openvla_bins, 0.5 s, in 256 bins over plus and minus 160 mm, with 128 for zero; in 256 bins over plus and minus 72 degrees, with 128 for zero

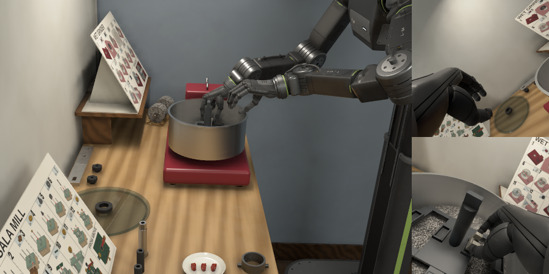R 10 -61 1705, -18 98 12, -98 -19 4, 10, tips 12 23 104, 13 54 105, 5 37 52, -9 36 47, -18 35 43. L 84 -82 1415, -61 73 31, 79 55 26, 22, tips 12 -22 104, 18 -57 106, 3 -57 106, -11 -58 102, -23 -59 92. Base. Camera 795, 5 -91 -40

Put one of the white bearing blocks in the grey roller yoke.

129 132 130 127 128 129 0 128 128 128 128 128 128 128 128 128 128 128 128 128 128 128 128 128 128 128 128 128 71 128 128 128 128 128 128 128 128 128 128 128 128 128 128 128 128 128 128
